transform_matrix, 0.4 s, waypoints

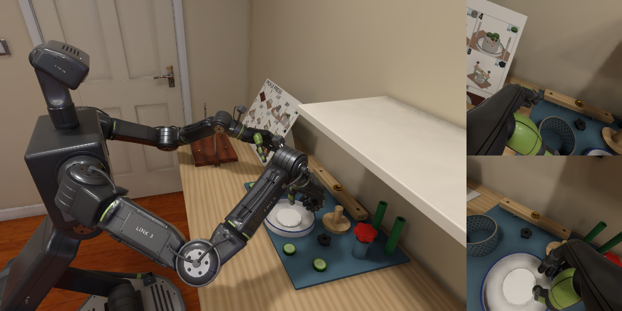R 582 -339 110, -6 31 -95, 99 -14 -10, 22, tips 16 29 124, 21 64 125, 4 67 125, -12 68 122, -28 70 109. L 643 -112 138, 24 -77 -59, -95 -30 1, 96, tips 15 12 123, 21 -106 124, 4 -106 125, -13 -107 122, -28 -104 102. Base. Camera 138 -841 637, 37 79 -50, 90 -43 -1
right matrix: 0.162 0.985 -0.057 0.582 0.940 -0.136 0.314 -0.339 0.302 -0.105 -0.948 0.110; gripper: 0.022; thumb: 0.016 0.029 0.124; index: 0.021 0.064 0.125; middle: 0.004 0.067 0.125; ring: -0.012 0.068 0.122; little: -0.028 0.070 0.109
left matrix: 0.187 -0.953 0.240 0.643 -0.556 -0.304 -0.773 -0.112 0.810 0.011 -0.587 0.138; gripper: 0.096; thumb: 0.015 0.012 0.123; index: 0.021 -0.106 0.124; middle: 0.004 -0.106 0.125; ring: -0.013 -0.107 0.122; little: -0.028 -0.104 0.102
base: 0.000 0.000 0.000

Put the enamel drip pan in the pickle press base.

right matrix: -0.025 0.975 -0.220 0.634 0.993 0.050 0.109 -0.311 0.118 -0.215 -0.969 0.076; gripper: 0.026; thumb: 0.015 0.026 0.125; index: 0.021 0.067 0.126; middle: 0.004 0.068 0.126; little: -0.028 0.069 0.109
left matrix: 0.192 -0.947 0.256 0.660 -0.546 -0.320 -0.774 -0.157 0.815 0.009 -0.579 0.109
